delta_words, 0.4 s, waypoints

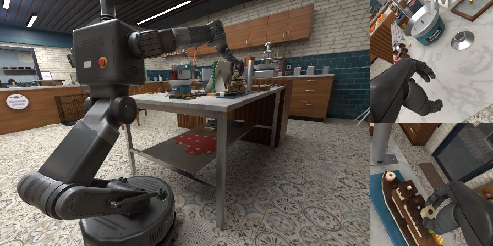R 361 -7 1158, 2 100 -1, 99 -2 -17, 19, tips 14 27 125, 24 61 126, 6 61 125, -10 42 56, -22 42 51. L -370 -18 1303, 0 100 0, -71 0 -70, 48, tips 15 -15 125, 24 -78 126, 6 -78 126, -9 -40 66, -21 -39 59. Base. Camera 934, -1 27 96, 100 4 0

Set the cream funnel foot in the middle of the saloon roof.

R down 9 close 14t502513497i499492498m501496498r500499501l501500501 L left 1t500500500r500500499l501500499 B500500500
